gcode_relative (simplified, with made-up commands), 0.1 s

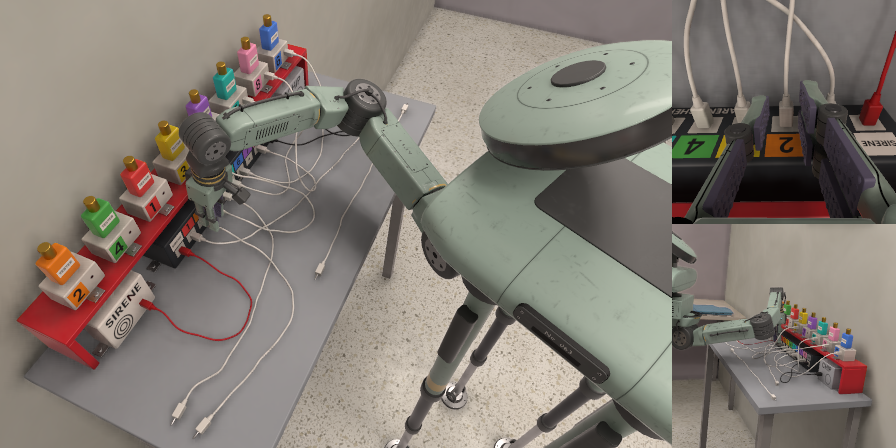R 642 308 71, 15 7 -99, -39 92 0, 25. Base. Camera -11 537 894, 45 -40 -80, -67 -74 0

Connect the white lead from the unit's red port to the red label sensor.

G91 G1 X-5.7 Y-14.0 Z12.8 A0.0 B0.0 C-4.0 S24.8
